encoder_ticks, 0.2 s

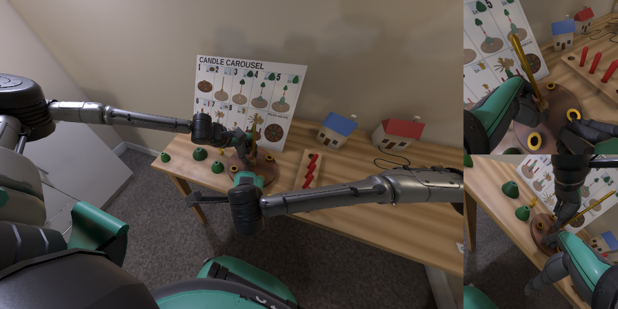R joints 91 9 -108 122 35 -86 104, 331 106 30, 3 0 -100, 96 29 3, 96, tips 15 -12 123, 21 106 124, 4 107 125, -13 107 122, -28 104 102. L joints 105 65 -120 122 53 -29 73, 462 118 48, -9 -40 -91, -98 21 0, 14, tips 15 -26 125, 15 -66 126, 6 -44 74, -10 -41 66, -22 -39 60. Torso joints 227. Base. Head 23 42. Camera 137 32 473, 58 29 -76, 38 -92 -6
3080,2152,825,3431,2450,1064,3230,96,15,-12,123,21,106,124,4,107,125,-13,107,122,-28,104,102,3242,2788,683,3441,2654,1717,2876,14,15,-26,125,15,-66,126,6,-44,74,-10,-41,66,-22,-39,60,227,0,0,2048,2308,2529

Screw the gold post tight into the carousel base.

3074,2155,825,3422,2466,1076,3220,96,15,-12,123,21,106,124,4,100,128,-13,107,122,-28,104,102,3260,2783,663,3426,2715,1744,2799,0,15,-28,124,15,-63,125,6,-44,74,-10,-41,66,-21,-39,60,227,0,0,2048,2308,2529
